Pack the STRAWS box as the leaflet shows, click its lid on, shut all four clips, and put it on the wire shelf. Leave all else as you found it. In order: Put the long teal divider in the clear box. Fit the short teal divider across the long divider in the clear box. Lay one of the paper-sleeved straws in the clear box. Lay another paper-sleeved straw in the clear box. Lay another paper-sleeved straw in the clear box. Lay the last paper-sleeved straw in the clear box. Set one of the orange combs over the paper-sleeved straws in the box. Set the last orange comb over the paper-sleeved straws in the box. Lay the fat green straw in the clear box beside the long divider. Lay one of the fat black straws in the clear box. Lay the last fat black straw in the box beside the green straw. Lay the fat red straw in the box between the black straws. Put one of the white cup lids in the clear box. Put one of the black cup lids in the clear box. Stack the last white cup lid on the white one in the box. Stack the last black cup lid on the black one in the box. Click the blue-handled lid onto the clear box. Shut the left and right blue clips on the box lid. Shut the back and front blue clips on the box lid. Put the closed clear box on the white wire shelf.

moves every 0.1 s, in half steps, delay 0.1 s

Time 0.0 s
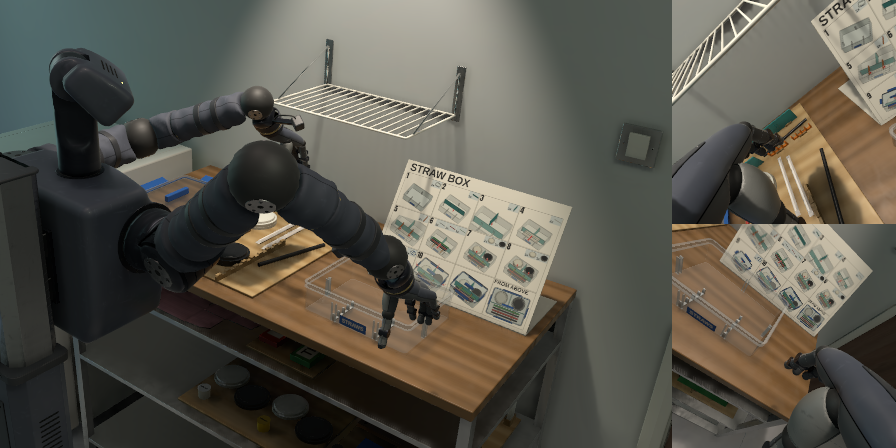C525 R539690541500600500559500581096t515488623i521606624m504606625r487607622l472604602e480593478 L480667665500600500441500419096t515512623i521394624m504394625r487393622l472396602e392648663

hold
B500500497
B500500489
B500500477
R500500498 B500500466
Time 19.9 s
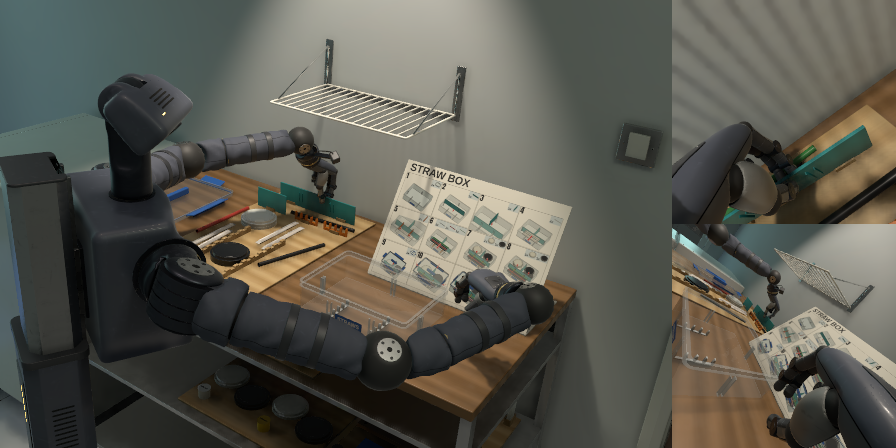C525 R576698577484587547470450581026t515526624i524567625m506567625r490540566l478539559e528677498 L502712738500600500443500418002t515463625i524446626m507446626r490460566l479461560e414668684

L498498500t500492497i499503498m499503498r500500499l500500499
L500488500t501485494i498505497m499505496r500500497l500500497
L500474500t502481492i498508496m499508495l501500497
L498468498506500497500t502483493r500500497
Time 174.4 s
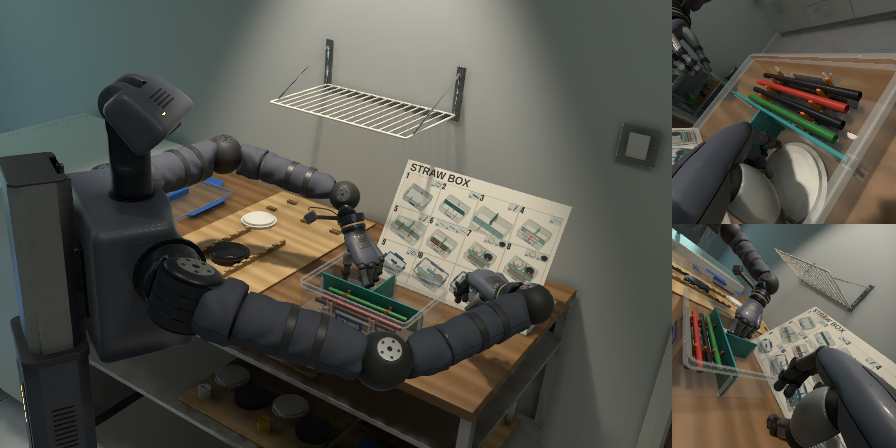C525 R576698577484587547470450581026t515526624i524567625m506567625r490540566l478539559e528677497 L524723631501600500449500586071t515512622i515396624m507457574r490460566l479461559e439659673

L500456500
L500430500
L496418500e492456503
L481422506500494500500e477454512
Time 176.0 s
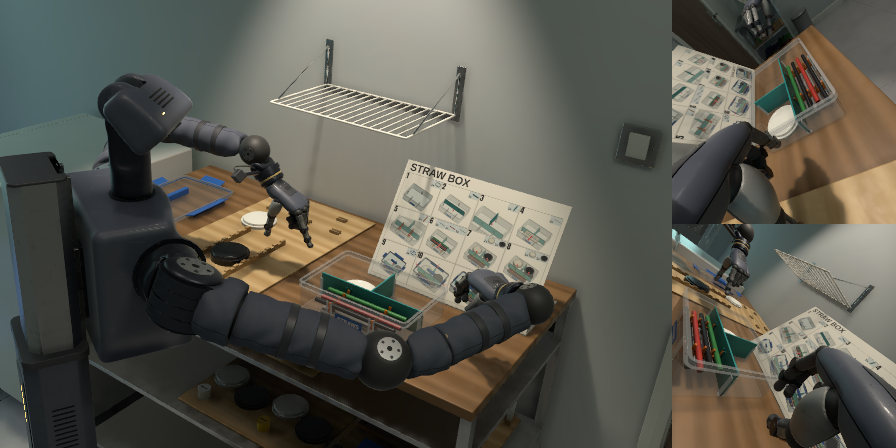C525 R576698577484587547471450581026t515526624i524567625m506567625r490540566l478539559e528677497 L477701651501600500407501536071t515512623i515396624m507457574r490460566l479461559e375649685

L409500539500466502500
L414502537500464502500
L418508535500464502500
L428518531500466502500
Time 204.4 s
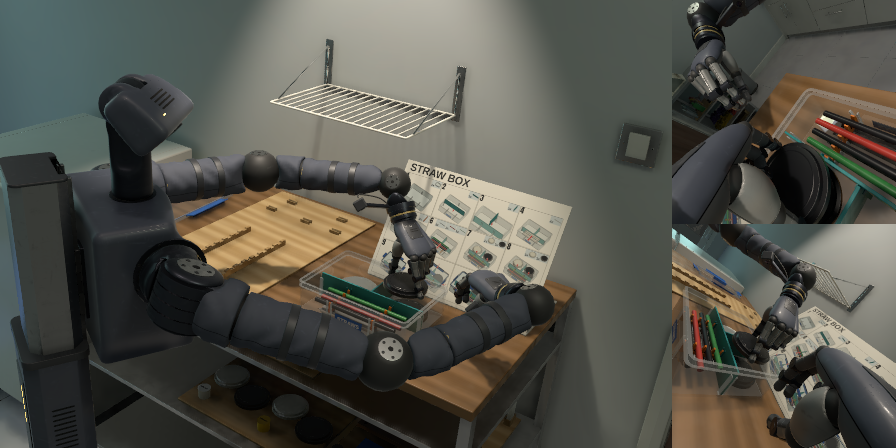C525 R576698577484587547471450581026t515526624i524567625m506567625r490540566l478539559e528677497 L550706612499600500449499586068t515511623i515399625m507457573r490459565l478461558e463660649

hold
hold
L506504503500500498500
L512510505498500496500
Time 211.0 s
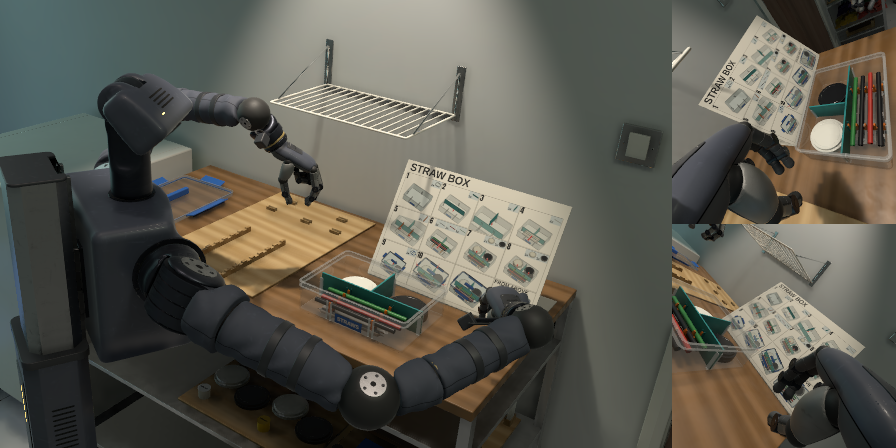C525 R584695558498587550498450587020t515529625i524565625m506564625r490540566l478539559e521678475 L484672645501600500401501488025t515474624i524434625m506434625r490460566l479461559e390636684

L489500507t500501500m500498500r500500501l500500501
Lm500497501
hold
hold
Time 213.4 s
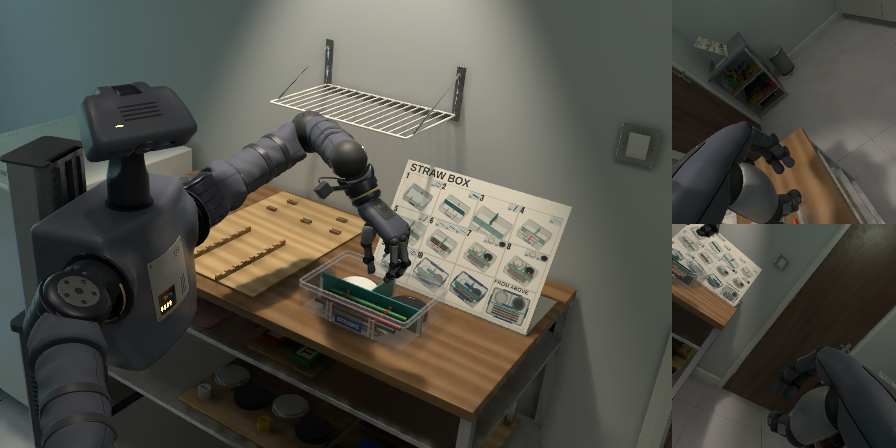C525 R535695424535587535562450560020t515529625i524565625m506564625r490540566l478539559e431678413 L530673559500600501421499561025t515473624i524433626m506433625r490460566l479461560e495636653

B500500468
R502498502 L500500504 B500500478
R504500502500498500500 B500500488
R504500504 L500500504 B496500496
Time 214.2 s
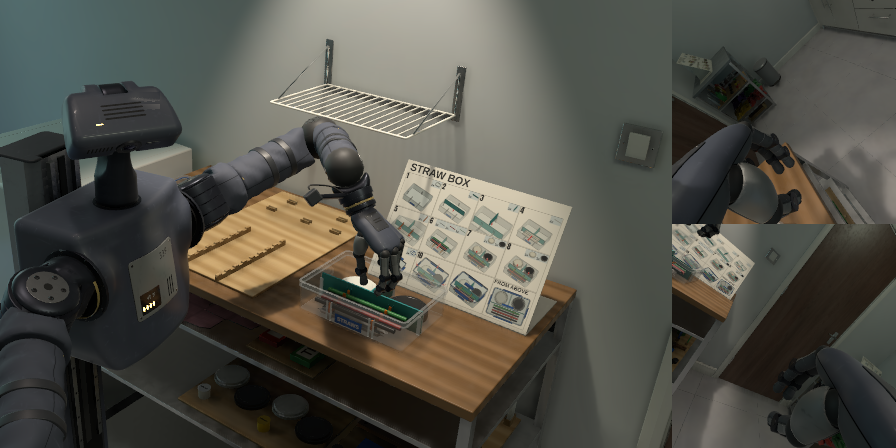C525 R515696420537587533566450556020t515529625i524565625m506564625r490540566l478539559e411678416 L520673555499600501426499567025t515473624i524433626m506433625r490460566l479461560e491636651

B450500499
L502500500 B459500499
L506502499500500500500 B472500499
B487500501
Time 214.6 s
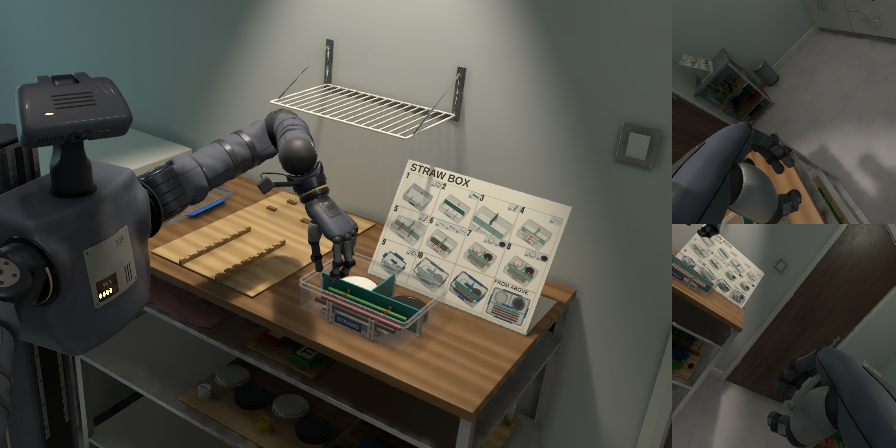C525 R497695426538587532566450556020t515529625i524565625m506564625r490540566l478539559e394678422 L502672562500600500426500567025t515473624i524433626m506433625r490460566l479461560e474636657

B498500507
B501500517
B501500530
R499498506 B500500541
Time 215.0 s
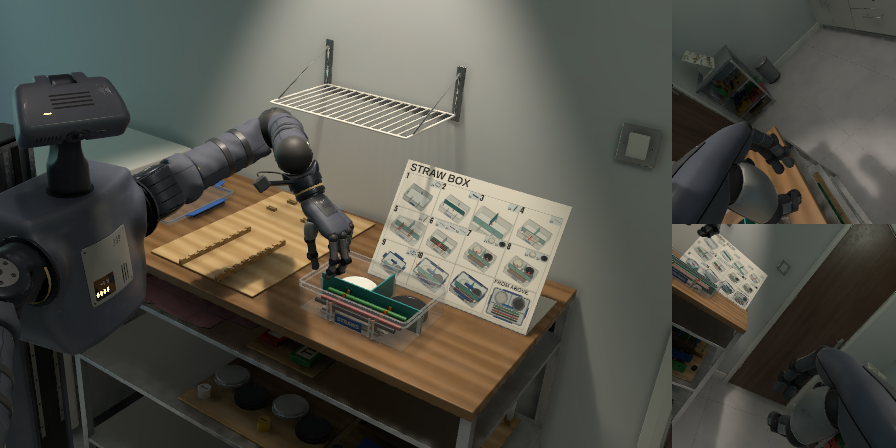C525 R504696432536587535563450559020t515529625i524565625m506564625r490540566l478539559e400678424 L502673567500600501423500564025t515473624i524433626m506433625r490460566l479461560e469636662

R499496506 L497498506 B500500551
B500500559
R504500500 B500500566
B500500572
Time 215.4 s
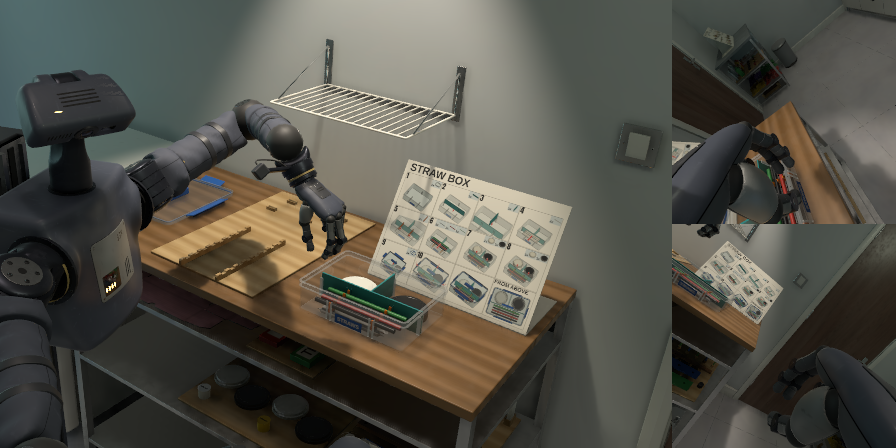C525 R524695456530587540552450569020t515529625i524565625m506564625r490540566l478539559e423678430 L499672589500600500413500549025t515473624i524433626m506433625r490460566l479461560e449636677

L498500502 B500500576
B500500577
R500500502 B500500576
B500500574
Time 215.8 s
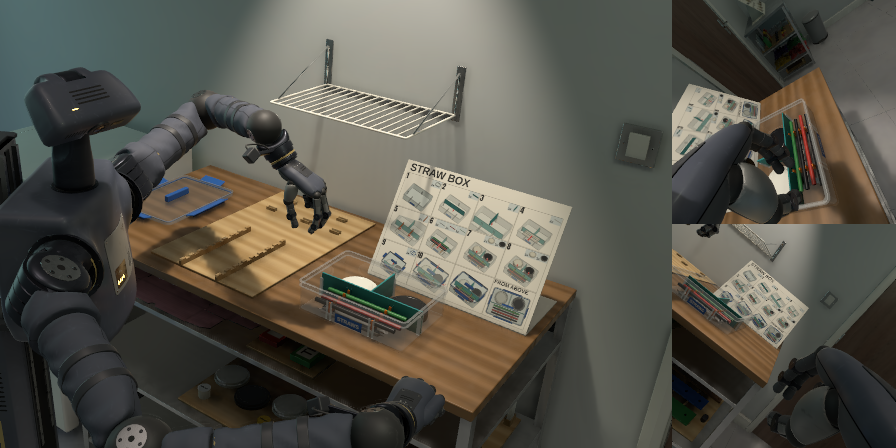C525 R544695493519587546535450580020t515529625i524565625m506564625r490540566l478539559e452678444 L488673617500600500404500528025t515473624i524433626m506433625r490460566l479461560e420636690

R498500500 B500500571
B500500565
B500500557
B500500547
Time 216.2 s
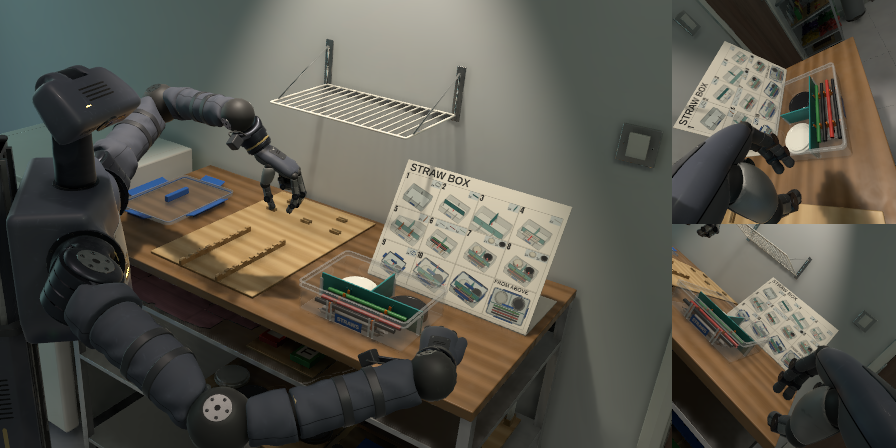C525 R553695531509587549516450585020t515529625i524565625m506564625r490540566l478539559e473678461 L472673640500600500400500506025t515473624i524433626m506433625r490460566l479461560e392636696

R500500496 B500500537
B500500526
R500500496 L502500498 B500500515
R500500496 L502500496
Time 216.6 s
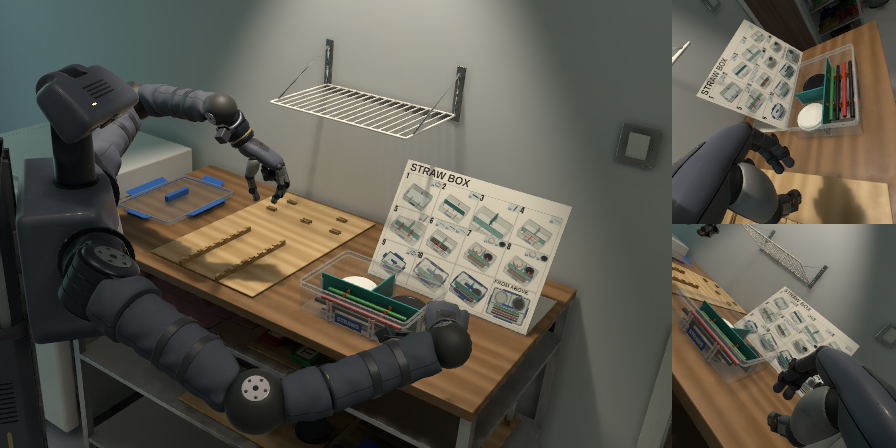C525 R555695543506587549510450586020t515529625i524565625m506564625r490540566l478539559e481678470 L467673646500600500400500499025t515473624i524433626m506433625r490460566l479461560e381636697

R500500496
hold
hold
hold
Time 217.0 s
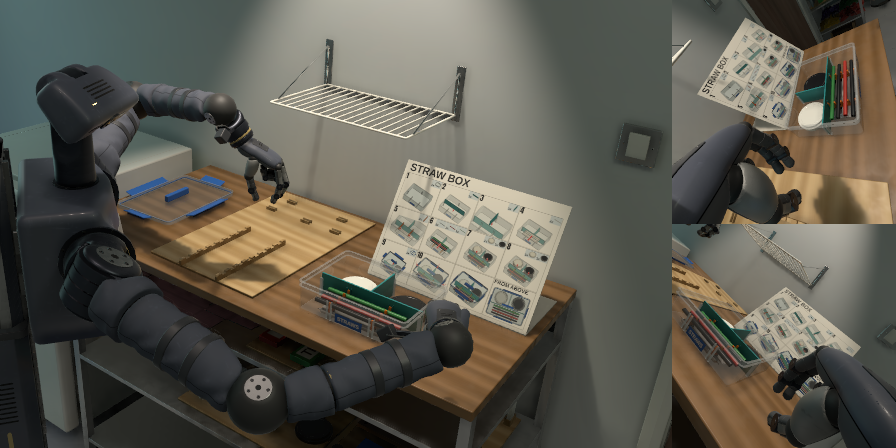C525 R555695542506587550511450586020t515529625i524565625m506564625r490540566l478539559e481678470 L467673646500600500400500499025t515473624i524433626m506433625r490460566l479461560e381636697

R500506504 L488504517500502500500
R499514508 L474510535500504500500
R499514510 L460514556500508500500
R497508510500498498500 L450518571500510500500
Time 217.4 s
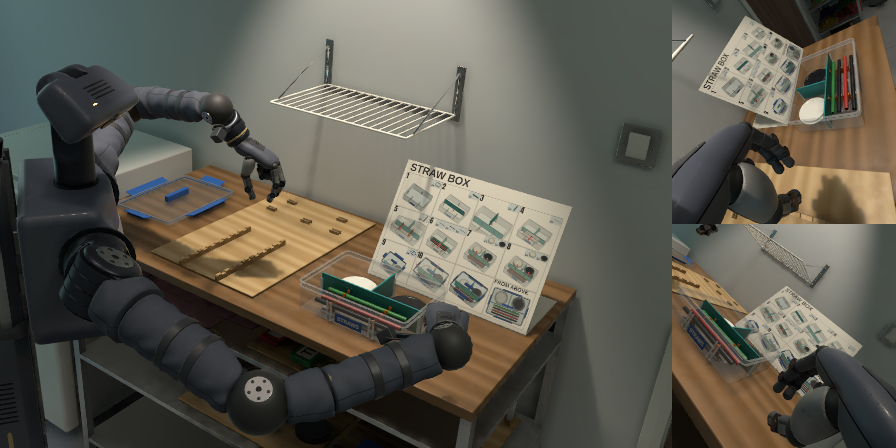C525 R555698544506587550511450586020t515529625i524565625m506564625r490540566l478539559e481679470 L462674653500600500400500503025t515473624i524433626m506433625r490460566l479461560e372642698

R498504504 L445520579500512500500
R500502500500500500500 L443520582500512500500
L443520582500512500500
L441522582500512500500
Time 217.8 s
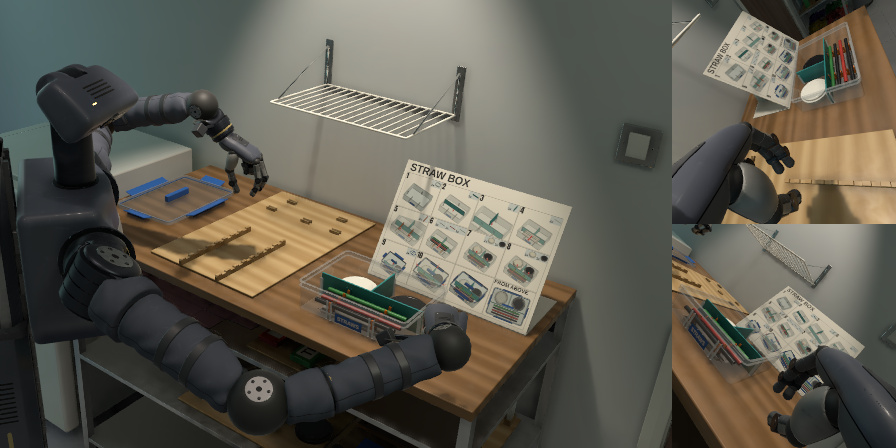C525 R555698544506587550510450586020t515529625i524565625m506564625r490540566l478539559e481680471 L450679671500600500401500512025t515473624i524433626m506433625r490460566l479461560e353653697

L441522582500512502500
L443520582500510502500
L445520583502512500500e454530479
L443522582502512500500e462532480
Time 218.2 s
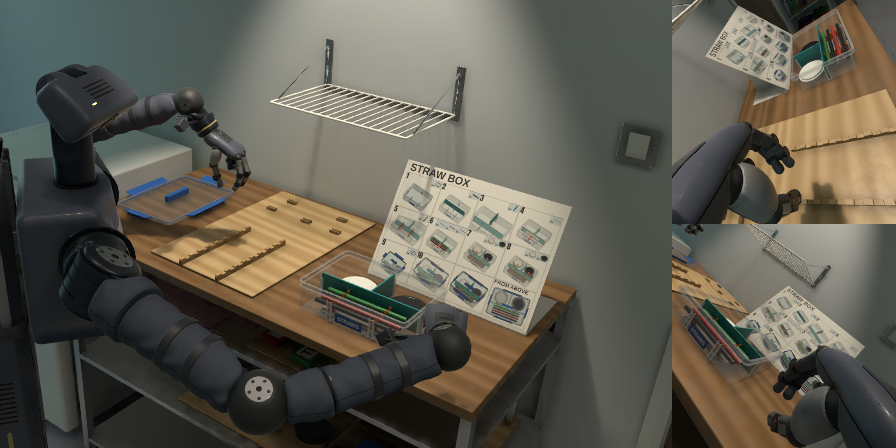C525 R555698544506587550510450586020t515529625i524565625m506564625r490540566l478539559e481680471 L438684689500600500402500520025t515473624i524433626m506433625r490460566l479461560e340661693

L443520582500512500500
L443520582500512500500
L443522582500512502500
R500500500 L443522582502512502500
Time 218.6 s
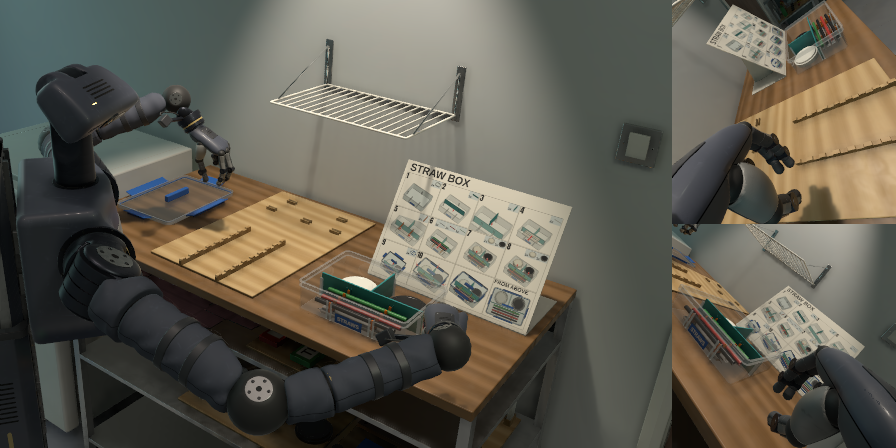C525 R555698544506587550510450586020t515529625i524565625m506564625r490540566l478539559e481680471 L424689710500600499405500530025t515473624i524433626m506433625r490460566l479461560e334665689

L443522584502512500500
L443520584500510500500e502506500
L443520582500510500500
L443522582502512500500
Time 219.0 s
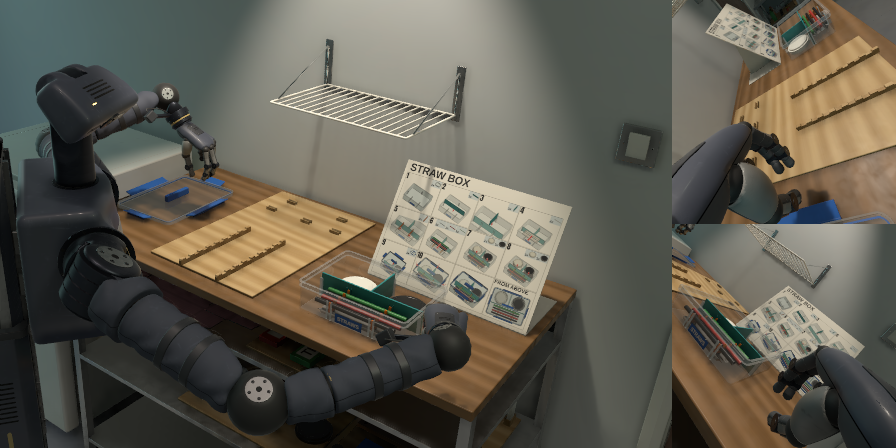C525 R555698544506587550510450586020t515529625i524565625m506564625r490540566l478539559e481680471 L413693726501600499407501537025t515473624i524433626m506433625r490460566l479461560e334665689

L443522582502512502500
L443522580502512502500
L445530579502514502500
L450540575502514500500
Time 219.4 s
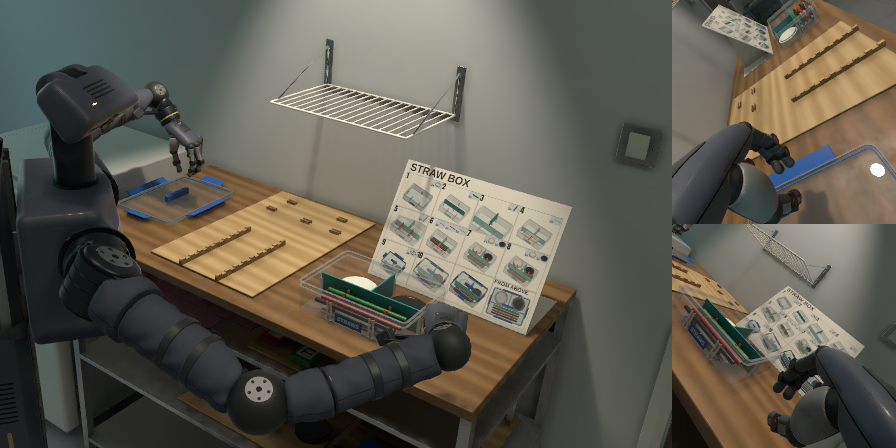C525 R555698544506587550510450586020t515529625i524565625m506564625r490540566l478539559e481680471 L400699744500600500411501546025t515473624i524433626m506433625r490460566l479461560e340661693

L462556558500512500500
L474566539500510502500
L486556523502508502500
L495538510
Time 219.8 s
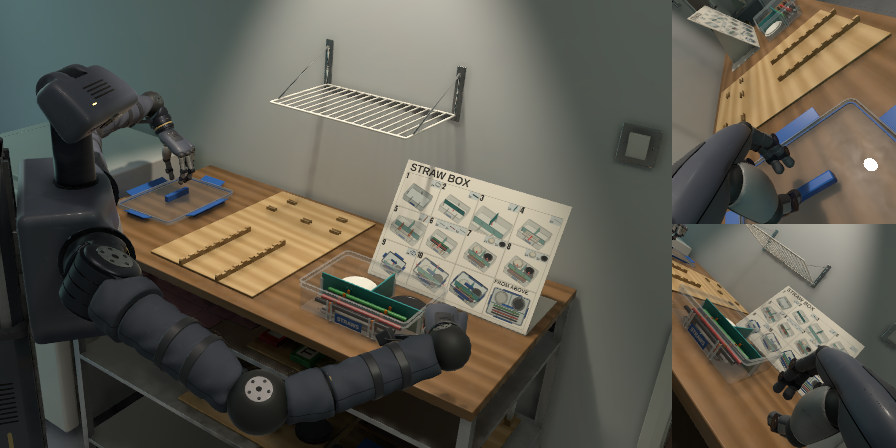C525 R555698544506587550510450586020t515529625i524565625m506564625r490540566l478539559e481680471 L394712754500600499415500553025t515473624i524433626m506433625r490460566l479461560e350657697

L498518502
hold
L500500498
hold
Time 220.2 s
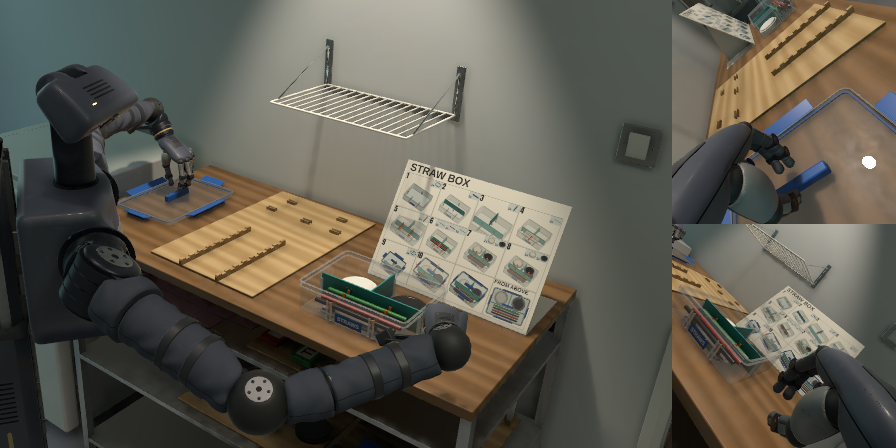C525 R555698544506587550510450586020t515529625i524565625m506564625r490540566l478539559e481680471 L394714753500600500415500553025t515473624i524433626m506433625r490460566l479461560e351657697

hold
L500514500
L500528500502500500500t500496500i500505500m500504500
L500528500t500495500i500506500m500505500
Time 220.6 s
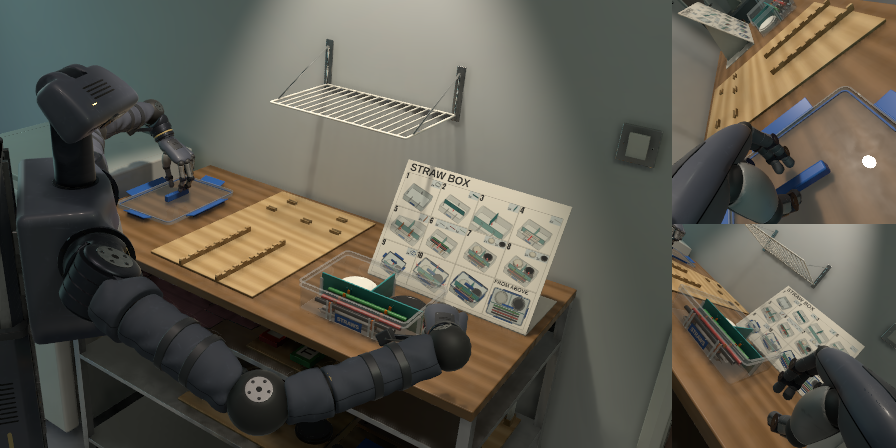C525 R555698544506587550510450586020t515529625i524565625m506564625r490540566l478539559e481680471 L394717753500600500415500553024t515473624i524434626m506433625r490460566l479461560e351658697

L500524500i500506500m500505500
Lt500496500i500507499m500505500
L500504500t500497500i500506500m500505500
Lt500497500i500502500m500505500
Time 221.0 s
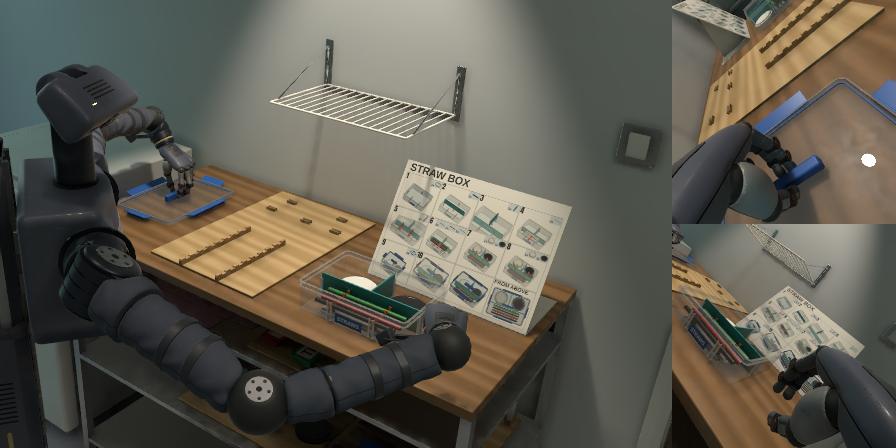C525 R555698544506587550510450586020t515529625i524565625m506564625r490540566l478539559e481680471 L394720753500600501415500553012t515468624i524441626m506441625r490460566l479461560e351658697

Lt500501500m500505500
Lt500498499i499504498m500501499
Lt500493498i499506498m500503498r500500498l500500498
Lt501490497i499506498r500500497
Ll501500497
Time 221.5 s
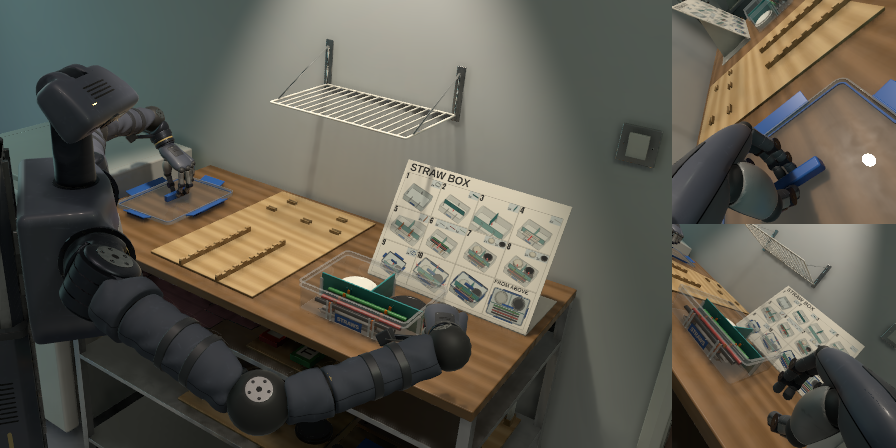C525 R555698544506587550510450586020t515529625i524565625m506564625r490540566l478539559e481680471 L394720753500600501415500553010t515467624i524442625m506442625r490460564l479461558e351658697

Lr500500497l501499497
Lr500500497
L500494500r500500497l500500498
L500484500r500500497l500500498
